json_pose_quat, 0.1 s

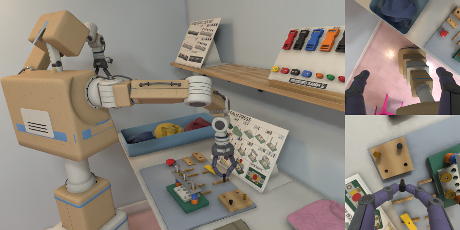R 320 -550 885, 1 0 -100, -52 85 -1, 10, tips 0 -14 146, 0 13 146. L 377 159 1237, 0 0 -100, 0 -100 0, 126, tips 0 75 146, 0 -74 147. Base. Camera -624 -977 1497, 78 55 -30, 54 -83 -10
{"right": {"position": [0.320, -0.550, 0.885], "rotation": [0.004, -0.270, 0.963, -0.002], "gripper": 0.010, "thumb": [0.000, -0.014, 0.146], "index": [0.000, 0.013, 0.146]}, "left": {"position": [0.377, 0.159, 1.237], "rotation": [0.001, -1.000, 0.000, 0.002], "gripper": 0.126, "thumb": [0.000, 0.075, 0.146], "index": [0.000, -0.074, 0.147]}, "base": [0.000, 0.000, 0.000]}

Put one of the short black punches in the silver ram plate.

{"right": {"position": [0.300, -0.504, 0.909], "rotation": [-0.001, -0.295, 0.955, 0.002], "gripper": 0.000, "thumb": [0.000, -0.004, 0.141], "index": [0.000, -0.003, 0.139]}, "left": {"rotation": [0.001, -1.000, 0.000, 0.001]}}
